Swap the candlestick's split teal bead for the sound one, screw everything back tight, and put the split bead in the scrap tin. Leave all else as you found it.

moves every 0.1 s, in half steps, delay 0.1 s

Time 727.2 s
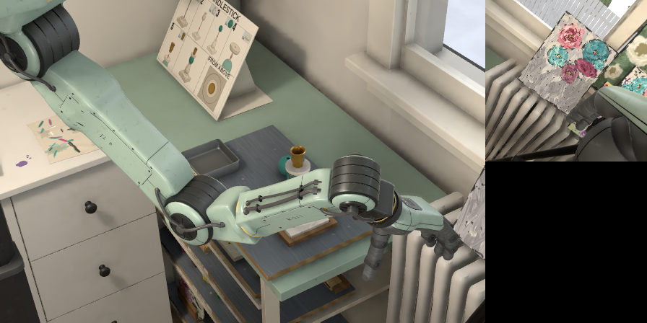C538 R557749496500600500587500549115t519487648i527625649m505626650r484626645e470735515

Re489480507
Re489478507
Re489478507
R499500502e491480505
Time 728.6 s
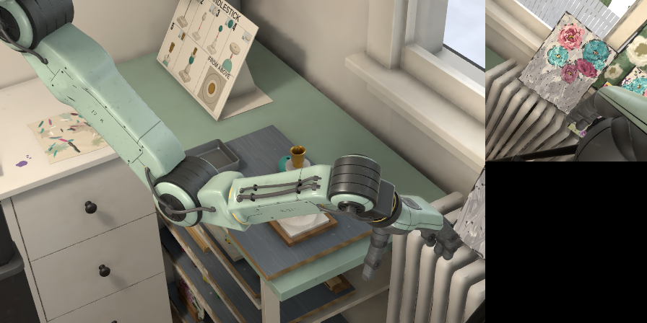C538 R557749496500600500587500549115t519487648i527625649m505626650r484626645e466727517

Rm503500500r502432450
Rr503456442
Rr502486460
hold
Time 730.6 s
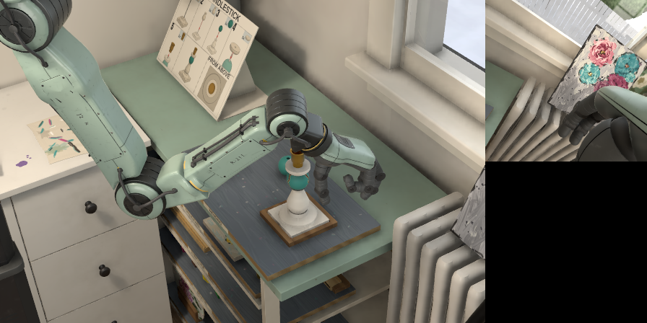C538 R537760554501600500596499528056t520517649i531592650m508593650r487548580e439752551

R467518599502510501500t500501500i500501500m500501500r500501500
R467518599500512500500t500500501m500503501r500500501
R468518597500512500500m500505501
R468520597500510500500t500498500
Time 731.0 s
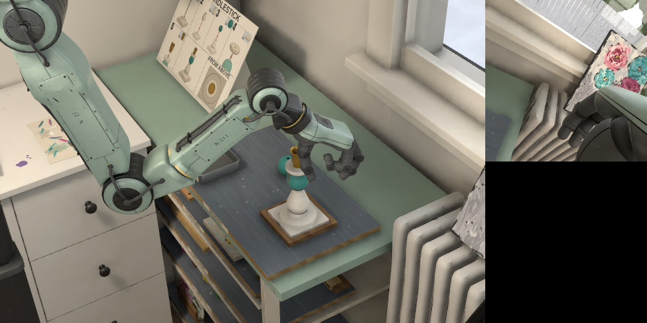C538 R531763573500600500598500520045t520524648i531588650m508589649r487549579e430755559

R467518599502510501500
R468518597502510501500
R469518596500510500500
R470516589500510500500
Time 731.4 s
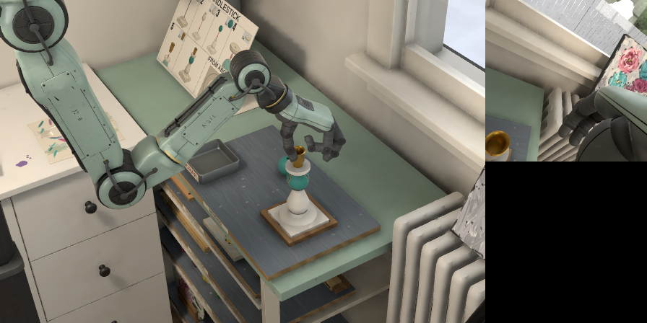C538 R523768597500600500599500511052t520521649i531592650m508591650r487548580e425756565

R478514569503508500500
R485508547503504500500
R493504522
hold
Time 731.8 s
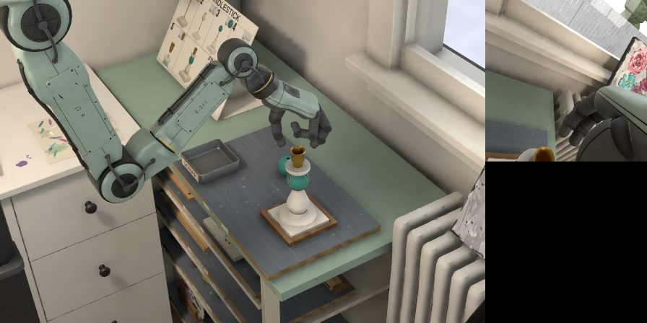C538 R517771613500600500600500504052t520521649i531592650m508591650r487548580e423756569

hold
R500500500
hold
hold
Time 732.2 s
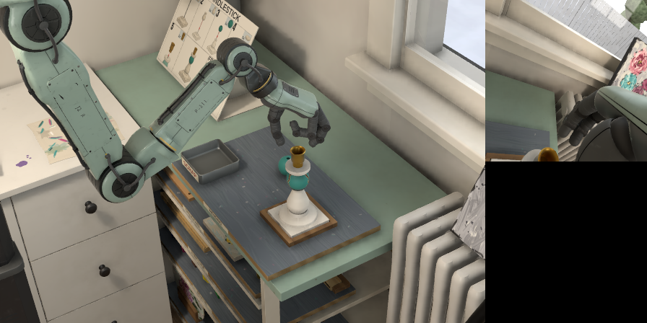C538 R517771614500600500600500505052t520521649i531592650m508591650r487548580e423756569

R500500500500508500500
R500502503500516500500
R499504504500524500500
R499506504500530500500
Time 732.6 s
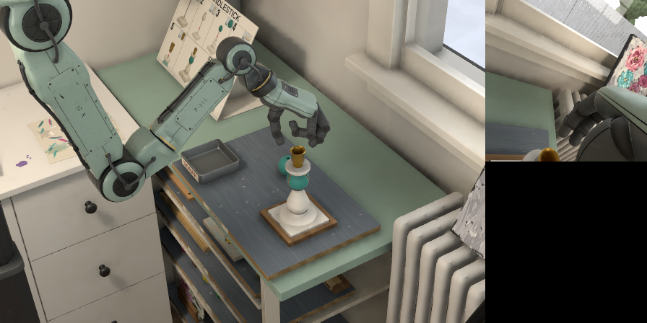C538 R517771614500600500600500499052t520521649i531592650m508591650r487548580e423756569

R501508506500534500500
R501508506499534502500
R501508506499534502500
R499508504500534500500
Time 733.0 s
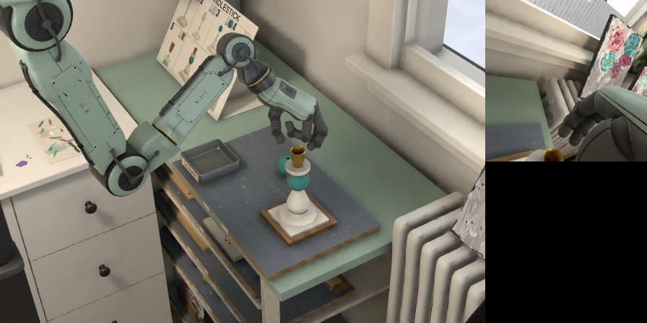C538 R517773615500600501597500477052t520521649i531592650m508591650r487548580e425755573

R498512503498534499500
R499514502498534499500
R500516500500534500500
R502518501499534502500
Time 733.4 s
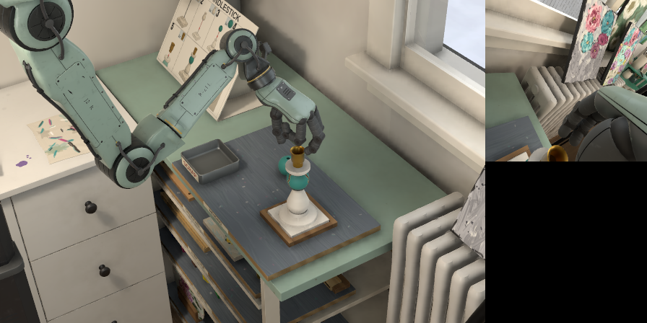C538 R517776616501600500586499450052t520521649i531592650m508591650r487548580e428754577

R502518501499536502500
R500518500500534500500
R500518500500532500500
R500518500500532500500
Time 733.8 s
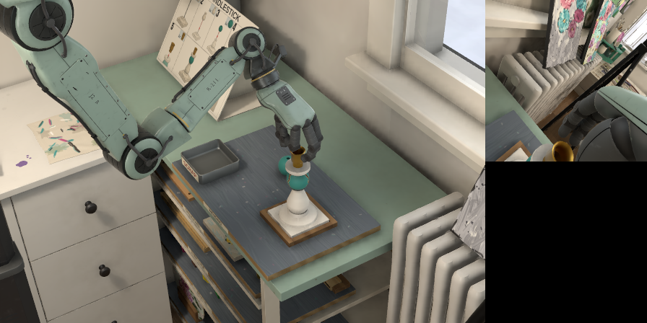C538 R517780616501600500570500428052t520521649i531592650m508591650r487548580e431751582

R500512500500526500500
R500508500499516502500
R500504500499508502500
hold
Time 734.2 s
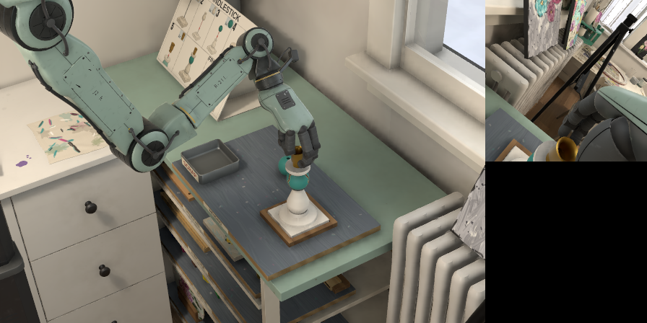C538 R517783616500600500555500416052t520521649i531592650m508591650r487548580e435749585

hold
hold
R501500498500498500500t500504500i500497500m500497500
R504502498t500508500i500493500m500493500
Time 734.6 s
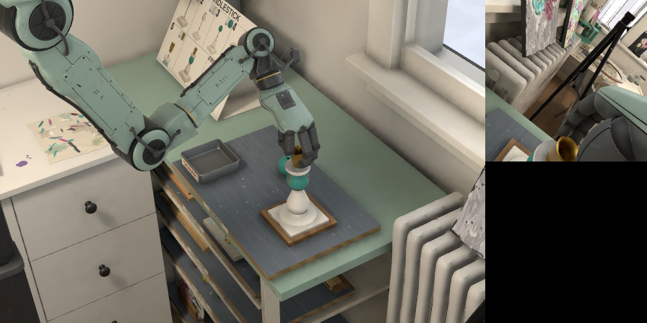C538 R517783616500600499554500416052t520521649i531592650m508591650r487548580e435749585

R504502498500496500500t500510500i500490500m500490500
R502500497t500511500i500489500m500489500
R501500496500492500500t500510500i500489500m500489500
R501500498501486498500t500510500i500490500m500495500
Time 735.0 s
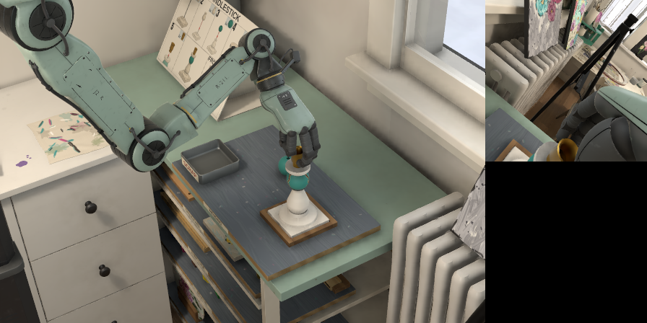C538 R518783616500600499556500417032t520531649i531582650m508581650r487548580e435749584

R500500500501476498500t500498500i500495500m500499500
R500500500500462500500t500506498i499498499m500497499r500500499
R500500500500446500500t500513496i498495498m500493497r500500496
R500500500500434500500t501520494i498492497m500491496
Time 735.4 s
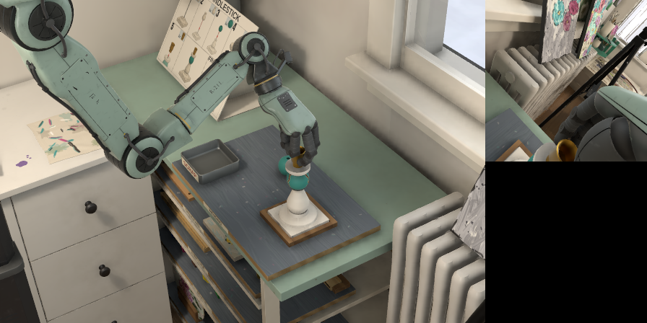C538 R518783615500600500570500429024t520533649i531576651m508577650r487548580e431752581

R498500499500428500500r500500496
R498498499503426500500t501520494i499490497m500491497r500500497
R500498500503426500500r500500497
R500498500501430498500t500519495r500500497
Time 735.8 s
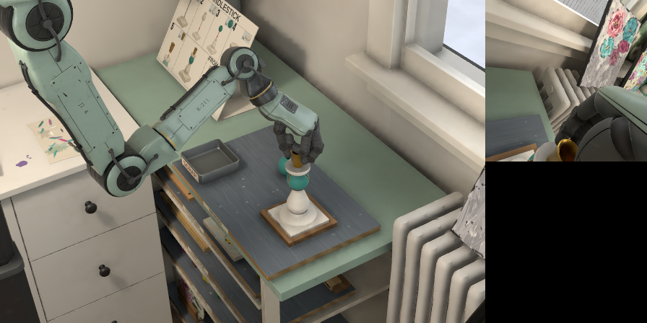C538 R518783615499600499597500475022t521535648i531576650m508576649r487548575e423756571

R500498500501432498500r500501497
R500500500503434500500
R500500500503434500500r500501497
R500498500500434500500
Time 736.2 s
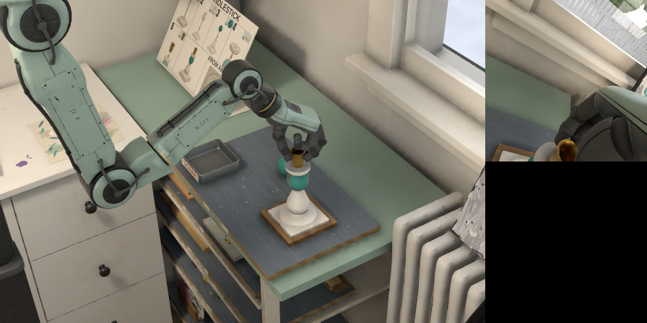C538 R518783615500600500596500527022t520535649i531576650m508576650r487549571e419757565

R500498500500434500500
R500500500502434501500r500501498
R500498500502430501500
R500498500500428500500
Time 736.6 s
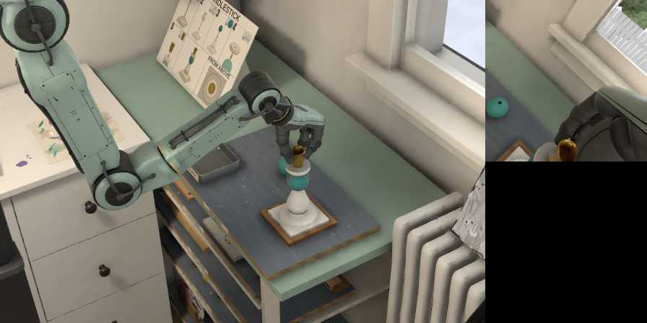C538 R518783615500600500576500566022t520535649i531576650m508576650r487550569e424756564

R500500503500426500500
R499498502502420501500
R500498500500416503500
R502500501499414502500
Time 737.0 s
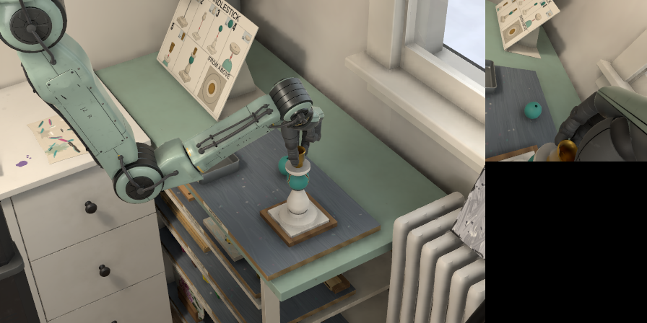C538 R518783615501600500521500598022t520535649i531575650m508576650r487551567e437753565

R499500502500416500500
R499498502500430500500
R499498502499450502500
R499498502499474502500
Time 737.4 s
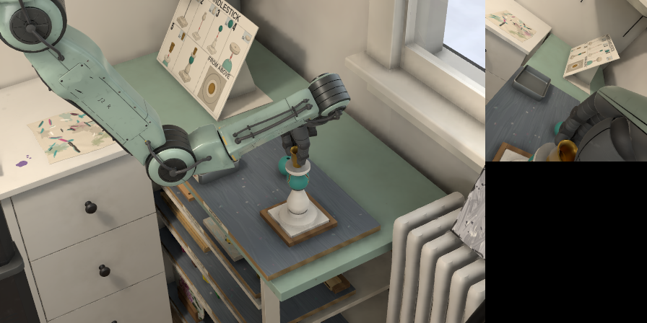C538 R518783615501600500461500592022t520535649i531575650m509576650r487551567e453745569

R499498502499492502500
hold
hold
R499500502500506500500t500511497i499495499m499495498r500501500
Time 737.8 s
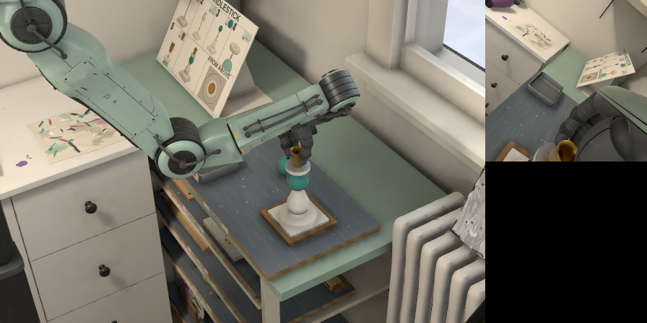C538 R518783615500600500450500587022t520535649i531575650m509576650r487551567e456743570

R499500502500516500500t500501500i500499500m500499500r500501500
R499500502500544500500t500499500i500501500m500501500r500499500
R500500500500572500500r500499500
R498500499500584500500t501500500i500502500m500501500
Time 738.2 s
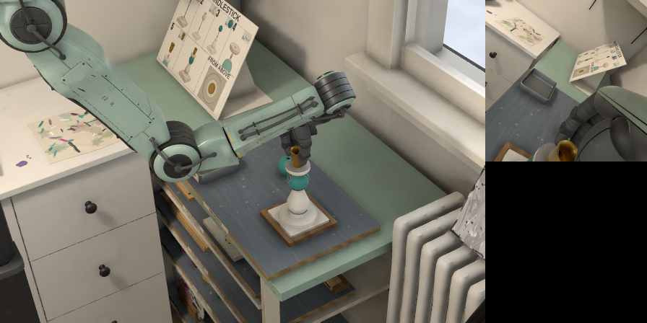C538 R518783615500600500459500591024t520533649i531576650m508576650r487551567e452745569

R498500499500588500500m500501500
R499500502498586499500t501497500i500504500m500505500
R499502502498580499500t501496500
R500502500500578497500
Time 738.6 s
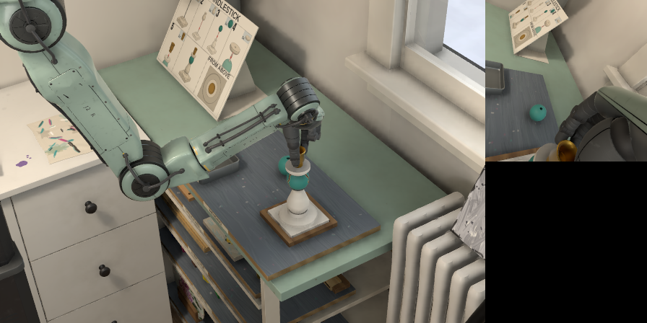C538 R518783615499600500521500598027t520532649i531578650m508578650r487550567e436753565

R500502500500574497500t500500499r500499505
R498500499500570497500r500498507
R498500499498568499500t499502500r500498509
R500500500498566499500t499501500r500499507
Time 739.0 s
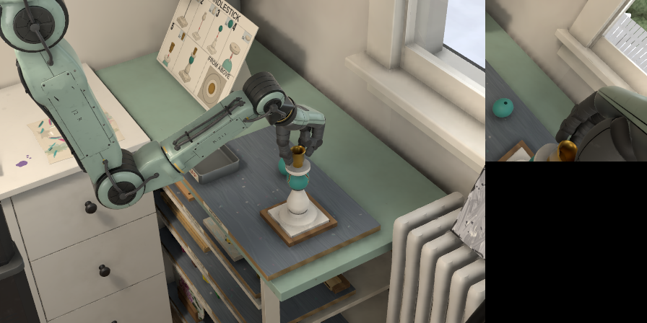C538 R518783616499600500571500571034t521529649i531581650m508582650r487550570e423756564

R502500501498566499500
R500500500500566497500r500500502
R500500500498568499500r500500501
R501500498498570499500
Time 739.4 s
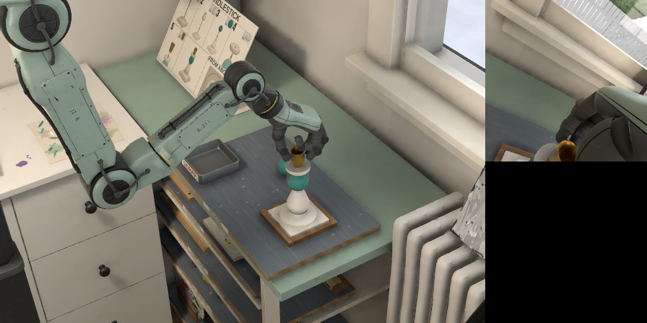C538 R518783616500600500598500521032t520530649i531581650m508582650r487548579e419757565

R500500500498572499500
R500500500499572502500
R500500500499578502500r500500501
R502500501497582500500
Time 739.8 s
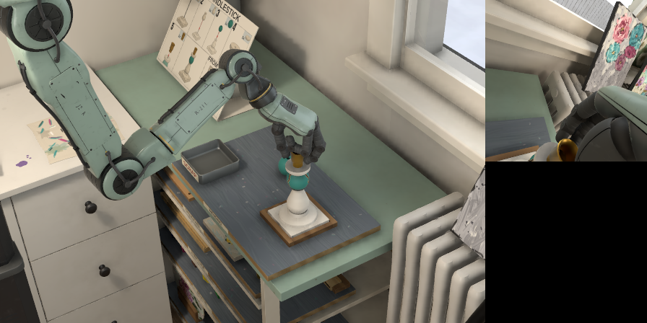C538 R518783615500600501597500475032t520530649i531581650m508582650r487548579e423756572

R502500501497578500500
R500498500499572502500
R500498500499550502500
hold
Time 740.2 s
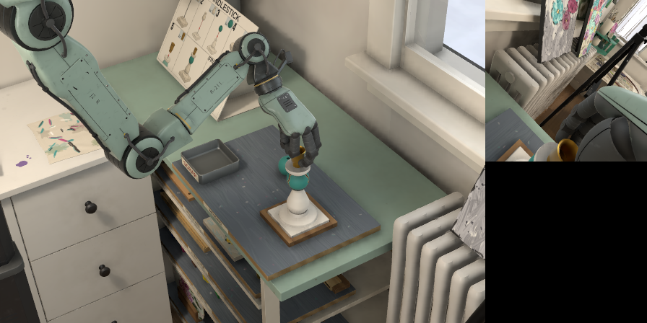C538 R518783615500600501561501421032t520530649i531581650m508582650r487548580e433751583

hold
hold
hold
Ri499498500m500499500
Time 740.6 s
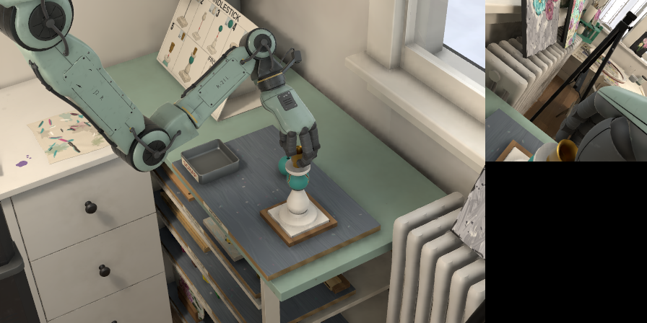C538 R518783615500600500554500416032t520530649i531581650m508582650r487548580e435749585

R500500500500498500500t500504500i499495500m500495500
Rt500508500i500494500m500494500
R500500497500496500500t500507500i500494500m500494500
R501500498500490500500t500499500i500499500m500497500
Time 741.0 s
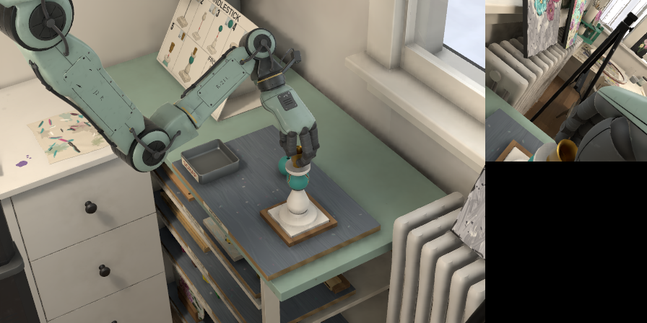C538 R518783615500600500555500416026t520533649i531578650m508578650r487548580e435749584

R500500500500480500500t500506498i499496498m500497498r500500499
R500502500500454500500t500512497i499494498m499496498r500500497
R500502500500430500500r500500496
R498498499501422498500t500512497m500495498r500500496
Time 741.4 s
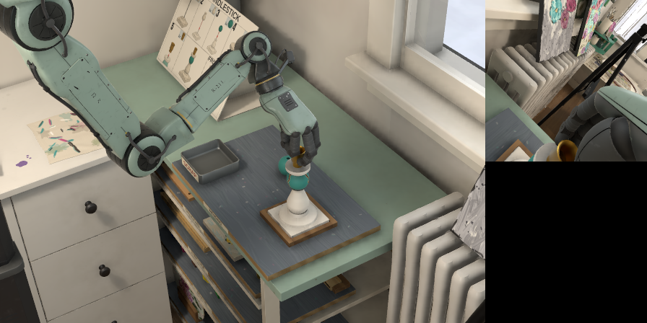C538 R518783615499600500570500428023t520533649i531576650m508577650r487548579e431752581

R498500499501422498500t500513496i499494498r500500496
R501500498501422498500t500515496i499492498m500494498r500500497
R501500498501426498500r500500497
R500500500501430498500i499493498r500501497
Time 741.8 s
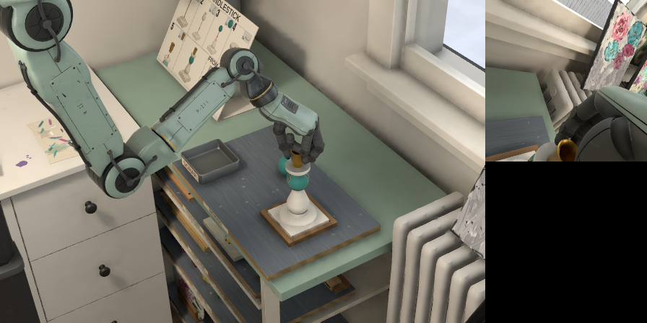C538 R518783615499600500596500473023t521534648i531576650m508577650r487548574e422756570

R500500500501432498500r500501497
R501500498501432498500
R501500498502434501500r500501497
R501500498502434501500
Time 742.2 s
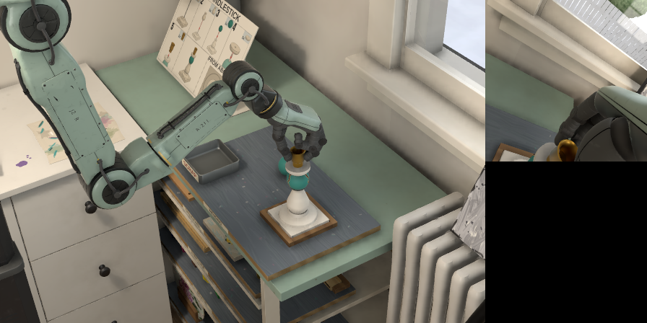C538 R518783615500600499595500532022t520534648i531575650m508576650r487549570e419757565

R501500498502432501500
R501500498500432500500r500502499
R503500500500430500500
R502500501502426501500
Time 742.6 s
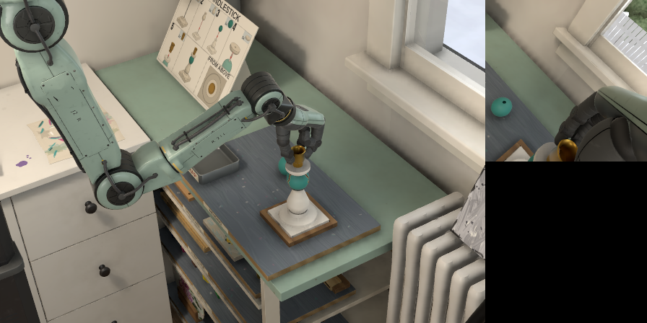C538 R518783615500600499567500574022t520535648i531576650m508576650r487550568e425756564

R501500498502422501500
R503500500500420503500
R502500501500416503500
R502498501500412503500
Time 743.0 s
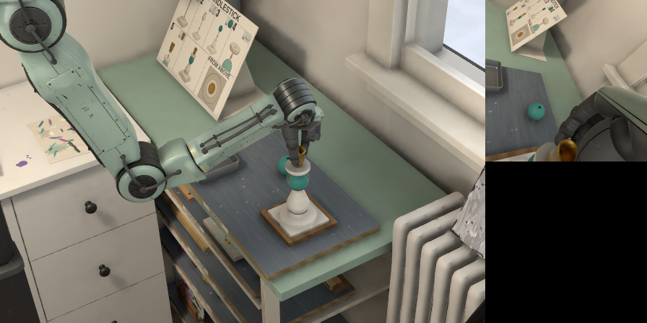C538 R518783615501600500523500597022t520535648i531576650m508576650r487552567e438752565

R502498501499418502500
R502498501500432500500
R500498500502458501500
hold
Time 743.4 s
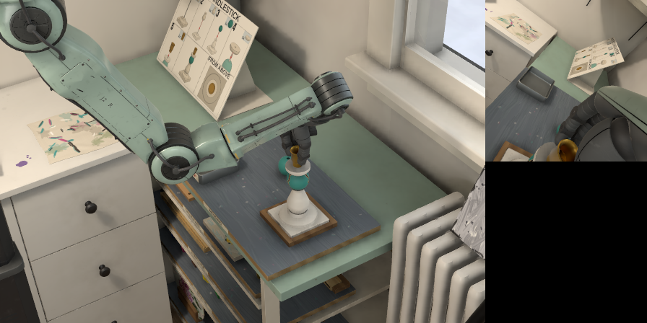C538 R518783615501600500462500593022t521535648i531576650m508576650r487552567e454744569

hold
R499498502499504502500t499512497i499494498
R499500502499514502500t499505499i499497499m500498499
R500500500500544500500t501500500i500501500m500501500
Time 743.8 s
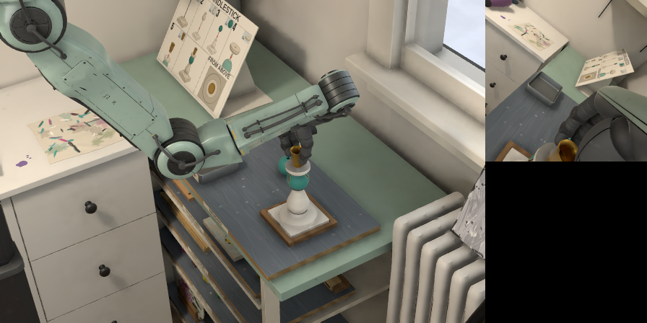C538 R518783615500600500452500588022t520535649i531576650m508576650r487552567e456743570

R500500500498572499500t501500500
R500500500500584500500t501499500i500501500m500501500
R500500500500586500500i500501500m500501500
R500500500501584498500t501498500i500502500m500502500
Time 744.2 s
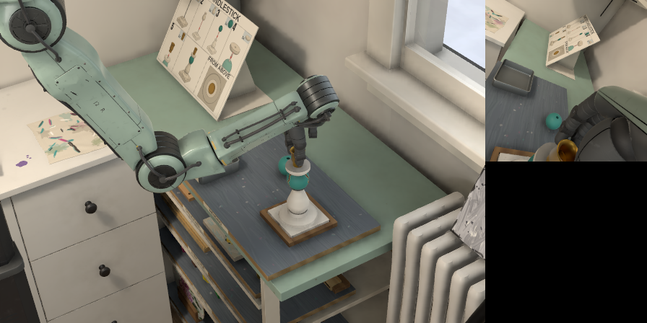C538 R518783615500600499488501599025t520533649i531577650m508578650r487552567e444749566

R499500502500580497500t500497500i500503500m500503500
R499502502498576499500
R500502500500574500500t500499500i500503500r500498504
R500500500501570498500t499500500r500497507
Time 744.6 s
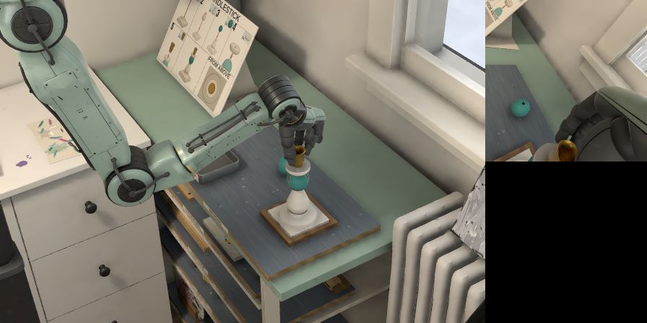C538 R518783615499600500555501583031t520530649i531580650m508581650r487552567e429755564

R500500500498566499500i499501500r500497508
R500502500498566499500r500499507
R500502500498566499500r500500505
R500500500498566499500
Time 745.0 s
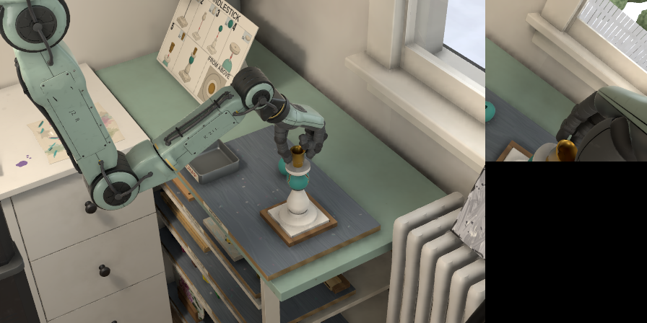C538 R518783615499600501586500550033t520530649i531582650m508581650r487548575e421757564

R499500502498566499500r500500502
R499502502497568500500
R500502500497570500500
R500500500497574500500
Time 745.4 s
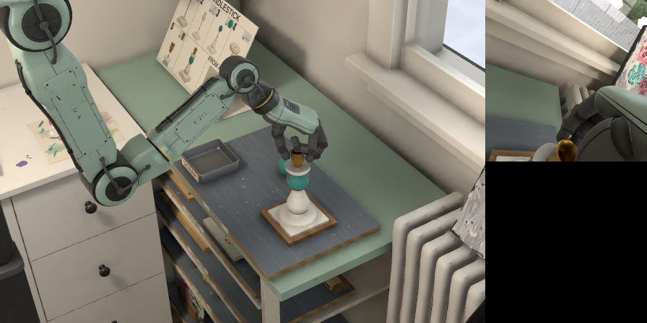C538 R518783615500600501600500495033t520530649i530582650m508581650r487548579e420757568

R500502500499578502500
R502500501499580502500
R499500502499578502500
R499500502498572503500
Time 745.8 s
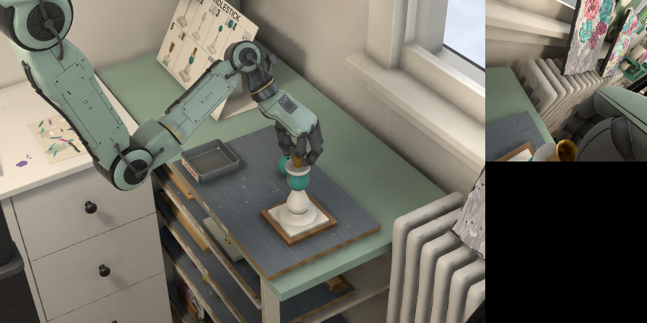C538 R518783615501600501580500441033t520530649i530582650m508581650r487548580e428753577

R500500500498550503500
R500498500
hold
hold
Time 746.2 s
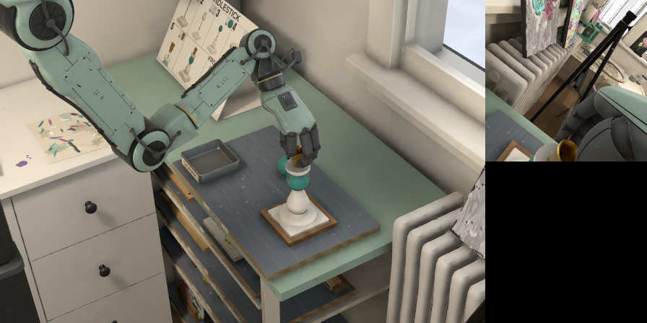C538 R518783615500600501554500416033t520530649i530582650m508581650r487548580e435749584

Rt500501500i500499500m500499500
R500500500500498500500t500505500i500496500m500495500
R501502498500496500500t500506500i500495500m500494500
R501500498500496500500t500505500i500495500m500494500
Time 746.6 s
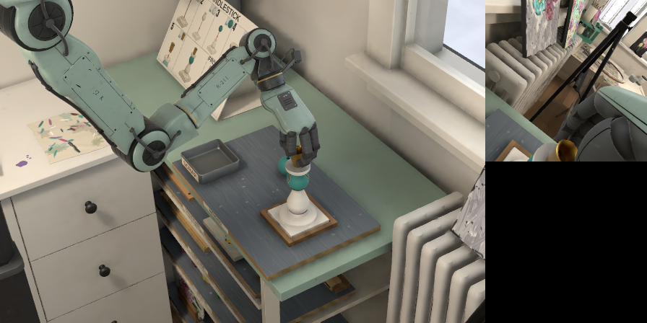C538 R518783615500600500554500416030t520531649i530581650m508580650r487548580e435749584

R500500497500490500500t500500499i500495500m500494500
R498500499500480500500i500494500m500499500
R500500500500456500500t500508498i500498499m500497498r500500499
R500500500500430500500t500515497i499496498m500496497r500500497
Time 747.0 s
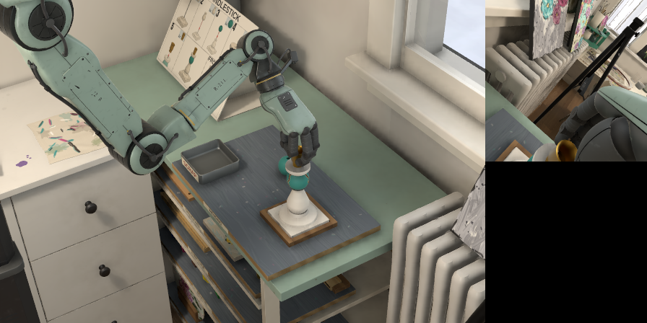C538 R518783615500600500561500421025t520531649i531576651m508575651r487548580e433751583

R498500499500420500500t501519496i499494498m500493497r500500496
R498500499501420498500i499493498
R501500498501424498500t500516496r500500497
R501500498501428498500i499492497m500492497r500500497
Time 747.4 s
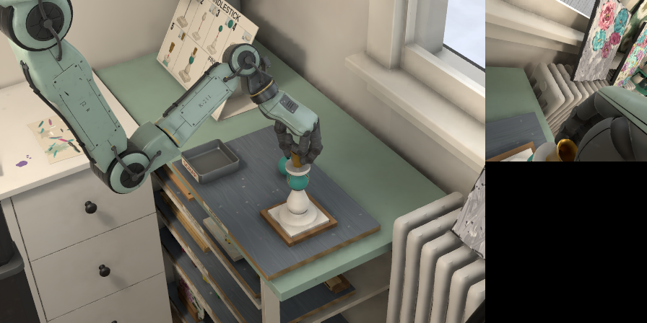C538 R518783615499600500591501459022t521535649i531577650m508575650r487549576e424755573

R500500500501430498500r500500497
R500500500501430498500r500501497
R500498500503432500500r500501497
R501498498503434500500
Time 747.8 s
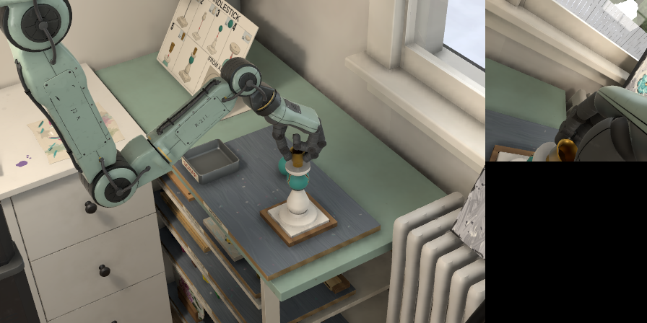C538 R518783615500600499598500519022t521535649i531576650m508575650r487549572e420757566

R500500500501434498500r500501497
R500500500500432500500
R500498500502430501500
R500500500502430501500r500502499
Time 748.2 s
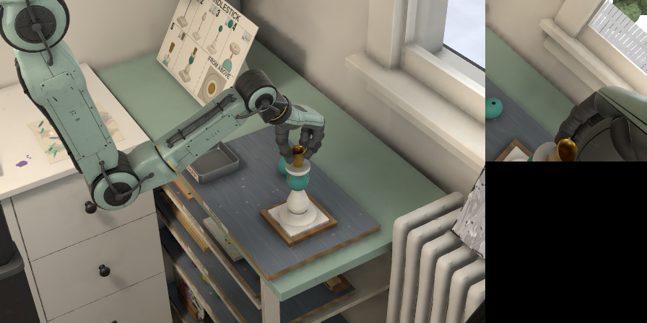C538 R518783615500600499576500565022t520535649i531576650m508575650r487550569e423757564

R500500500502428501500
R498498499502424501500
R498500499502420501500
R500500500500416500500
